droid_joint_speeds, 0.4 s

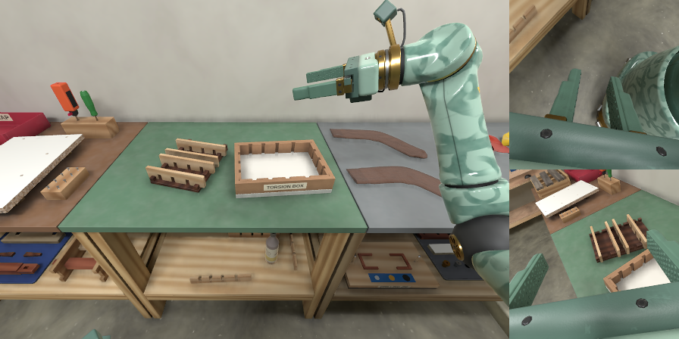R joints 70 25 -15 91 -123 93 -52, 614 -128 893, 40 87 -29, 91 -42 -2, 110. L joints -9 72 -35 126 -124 28 -41, 288 221 435, 26 -62 -74, -92 -39 0, 30. Torso joints 278. Base. Head -3 38. Camera 178 -4 1025, 79 -4 -62, -5 -100 0

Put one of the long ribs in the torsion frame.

[0.00, 0.00, 0.00, 0.00, 0.00, 0.00, 0.00, 0.00, 0.00, 0.00, 0.00, 0.00, 0.01, -0.01, -0.01, 0.73, 0.000, 0.124, -0.053, -0.206, 0.00, 0.00]
